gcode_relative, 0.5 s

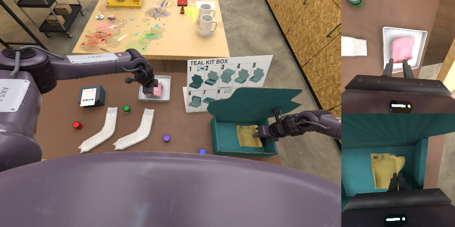R 365 -442 30, 12 12 -99, 6 -99 -12, 3. L 591 130 111, 38 0 -93, 93 -1 38, 26. Base. Camera 119 1 742, 45 2 -89, 5 -100 0

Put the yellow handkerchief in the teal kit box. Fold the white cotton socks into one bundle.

T1 G91 G1 X-0.1 Y-0.8 Z-0.9 A-0.5 B0.0 C0.0 S16.3
